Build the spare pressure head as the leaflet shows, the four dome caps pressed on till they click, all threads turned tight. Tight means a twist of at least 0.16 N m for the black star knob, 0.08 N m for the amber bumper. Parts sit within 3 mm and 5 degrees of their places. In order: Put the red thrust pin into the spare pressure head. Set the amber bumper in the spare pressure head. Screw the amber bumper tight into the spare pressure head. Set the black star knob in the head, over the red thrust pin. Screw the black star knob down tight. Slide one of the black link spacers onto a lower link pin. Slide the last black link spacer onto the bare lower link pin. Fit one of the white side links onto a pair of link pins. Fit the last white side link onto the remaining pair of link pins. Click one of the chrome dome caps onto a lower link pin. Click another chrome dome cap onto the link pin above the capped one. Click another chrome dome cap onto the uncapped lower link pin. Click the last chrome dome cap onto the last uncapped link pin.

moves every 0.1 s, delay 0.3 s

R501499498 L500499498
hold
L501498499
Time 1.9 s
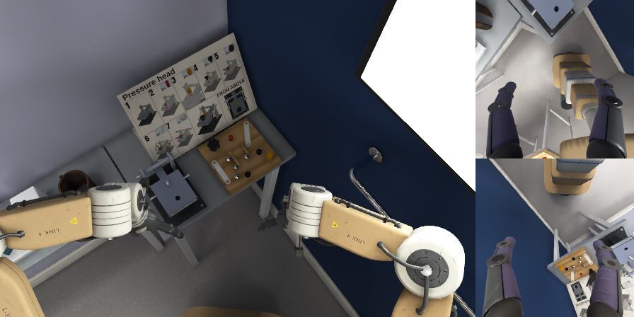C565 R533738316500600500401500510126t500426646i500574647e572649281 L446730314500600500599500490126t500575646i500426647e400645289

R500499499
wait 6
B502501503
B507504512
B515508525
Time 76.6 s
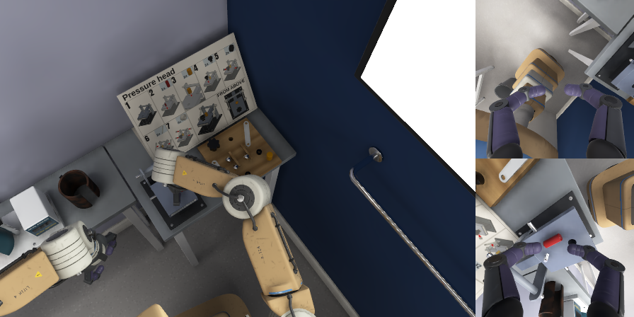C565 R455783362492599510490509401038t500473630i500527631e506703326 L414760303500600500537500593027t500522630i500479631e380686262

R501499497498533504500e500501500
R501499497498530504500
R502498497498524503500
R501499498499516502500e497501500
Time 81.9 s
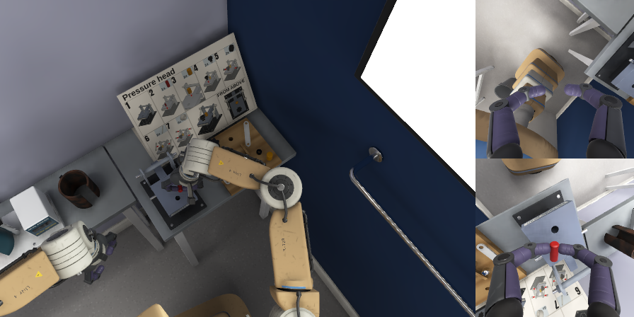C565 R456779359466594498406466490009t500487630i500512630e525706331 L414760303500600500537500593027t500522630i500479631e380686262

R499497497488511510500
R499498497488511510500
R500498497487510510500
R499498497486510509500
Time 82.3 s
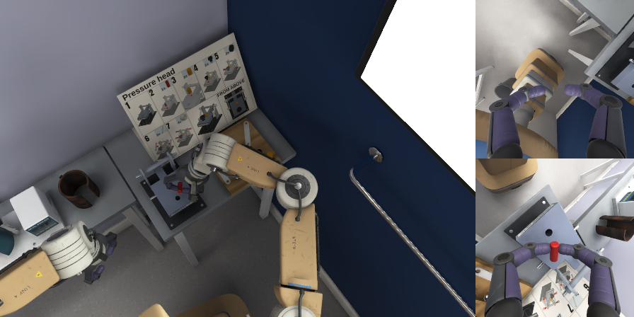C565 R455779358451587490413452512009t500487630i500512630e534712333 L414760303500600500537500593027t500522630i500479631e380686262

R499498497486509509500
R499498497486509509500
R499499498485509509500
R499499497485509509500
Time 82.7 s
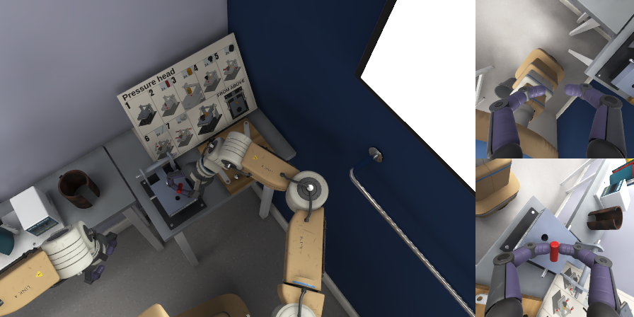C565 R455778357438576483424446535009t500487630i500512630e541719333 L414760303500600500537500593027t500522630i500479631e380686262

R499499497485508508500
R499499497485507508500
R498499497484507508500
R498499497483507508500
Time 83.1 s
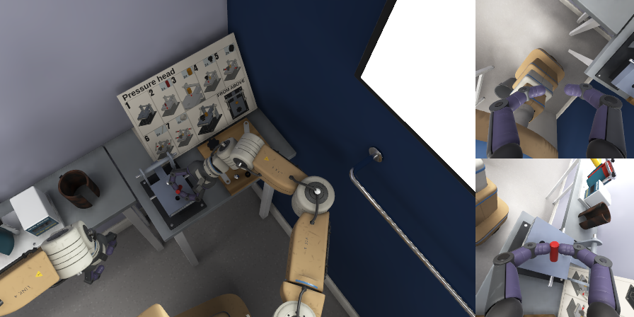C565 R454778356426563477437446556009t500487630i500512630e546727332 L414760303500600500537500593027t500522630i500479631e379686262

R498498497483506508500
R499499497484506507500
R498500497483505507500
R498500497483505507500
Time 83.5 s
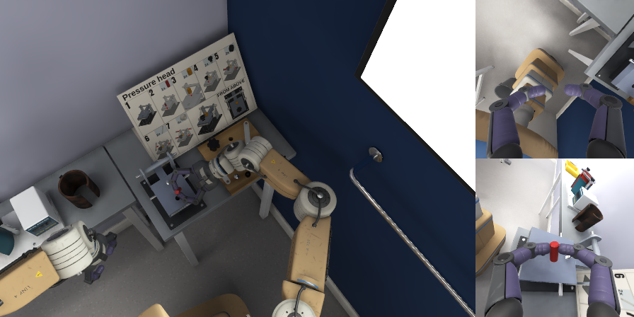C565 R453777356417548471449455574009t500487630i500512630e548734331 L414760303500600500537500593027t500522630i500479631e379686262

R498499497482504507500
R498499497482504506500
R498500497482503505500
R498500497483503504500
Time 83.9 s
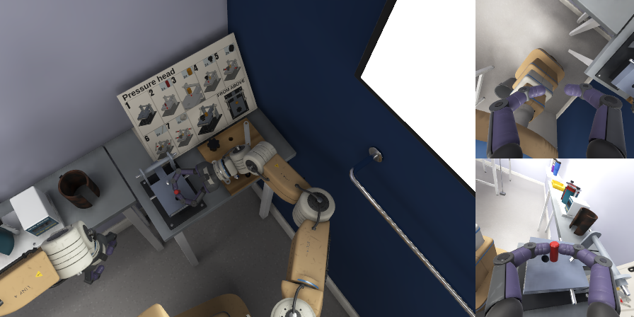C565 R453777355410531468459471586009t500487630i500512630e548742330 L414760303500600500537500593027t500522630i500479631e379686262

R498500497485503503500
R498500497488502501500
R498500497492501500500
R499500497496501499500
